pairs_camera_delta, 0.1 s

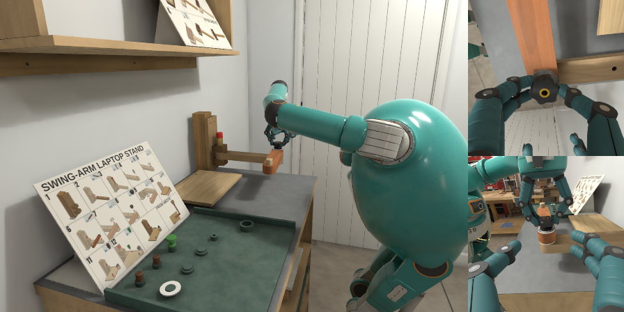R 234 -98 1440, -34 44 -83, -94 -7 34, 70, tips 0 -44 145, 12 42 147, -12 43 147. L 192 -59 1338, 1 96 28, -87 -14 48, 31, tips 0 24 145, 12 -23 146, -12 -25 146. Base. Camera 510, -3 -96 -29

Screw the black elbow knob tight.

R: position x=+0 y=+0 z=+0 grip=+1 thumb thumb_x=+0 thumb_y=+0 thumb_z=+0 index index_x=+0 index_y=+0 index_z=+0 middle middle_x=+0 middle_y=+0 middle_z=+0 | L: position x=-2 y=+0 z=+1 rotation rx=+0.0 ry=+0.5 rz=+0.1 grip=-15 thumb thumb_x=+0 thumb_y=-18 thumb_z=-7 index index_x=+0 index_y=+14 index_z=-4 middle middle_x=+0 middle_y=+17 middle_z=-5 | base forward=+0 left=+0 turn_left=+0.0
